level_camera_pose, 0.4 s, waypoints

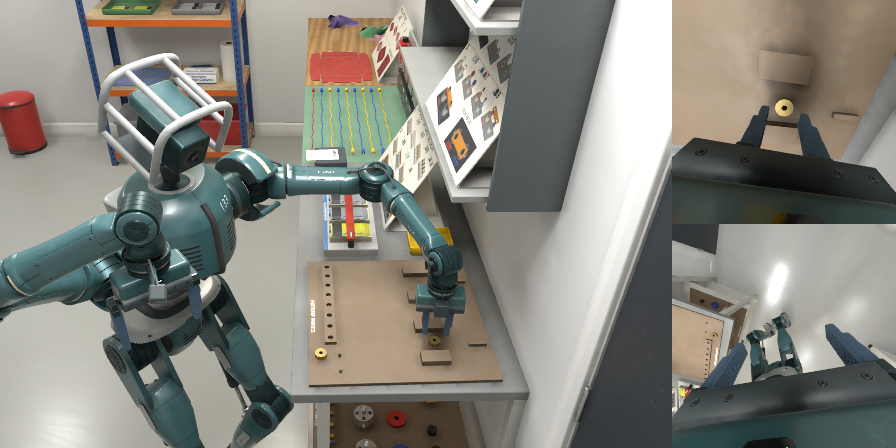R -276 692 723, 0 100 0, -80 0 -60, 110. L 251 1032 1073, 0 100 0, 100 0 -6, 41. Base. Camera 1094, 1 56 83, 100 -1 0
R431673431500600500420500440110 L563758518500600500600500494041 B500500500

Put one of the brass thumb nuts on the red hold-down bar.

L563767518500600500600500494041
